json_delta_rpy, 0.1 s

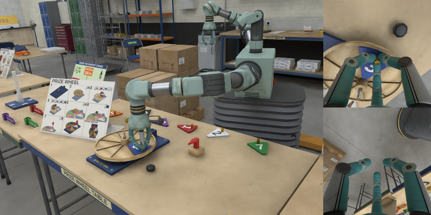R 383 -487 1130, 0 0 -100, 15 99 0, 30, tips 0 -23 147, 20 12 147, -20 12 147. L 393 624 872, -1 0 -100, -58 81 0, 5, tips 0 11 145, 9 -6 145, -8 -5 144. Base. Camera -96 1484 1404, 39 -85 -35, -92 -39 -6

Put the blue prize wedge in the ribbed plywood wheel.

{"left": {"position": {"x": 0.0, "y": 0.4, "z": -1.2}, "grip": 0.14}}
